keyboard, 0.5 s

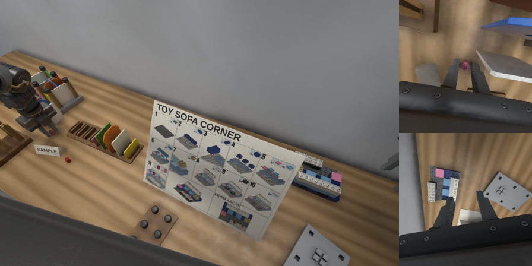R 443 403 189, 0 100 0, -4 0 -100, 42. L -618 623 496, -11 99 5, 45 1 89, 24. Base. Head 15 52. Camera 645, 0 79 62, 100 0 0

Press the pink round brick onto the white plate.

L> d1 r17 x24
